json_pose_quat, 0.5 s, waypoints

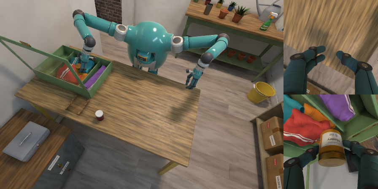R 426 -454 193, 30 -39 -87, 80 61 0, 48, tips 0 -32 145, 12 33 146, -12 33 146. L 392 363 223, 21 -17 -96, -96 -22 -17, 25, tips 0 22 146, 12 -20 147, -12 -21 146. Base. Camera 1131 89 1021, -58 -4 -81, -20 98 9
{"right": {"position": [0.426, -0.454, 0.193], "rotation": [0.231, 0.429, 0.866, -0.113], "gripper": 0.048, "thumb": [0.000, -0.032, 0.145], "index": [0.012, 0.033, 0.146], "middle": [-0.012, 0.033, 0.146]}, "left": {"position": [0.392, 0.363, 0.223], "rotation": [0.002, -0.768, 0.626, -0.137], "gripper": 0.025, "thumb": [0.000, 0.022, 0.146], "index": [0.012, -0.020, 0.147], "middle": [-0.012, -0.021, 0.146]}, "base": [0.000, 0.000, 0.000]}

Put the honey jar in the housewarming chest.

{"right": {"position": [0.387, -0.649, 0.185], "rotation": [0.191, 0.656, 0.710, -0.171], "gripper": 0.033, "thumb": [0.000, -0.017, 0.141], "index": [0.012, 0.020, 0.144], "middle": [-0.012, 0.020, 0.144]}, "left": {"gripper": 0.026, "index": [0.012, -0.021, 0.146], "middle": [-0.012, -0.021, 0.147]}}
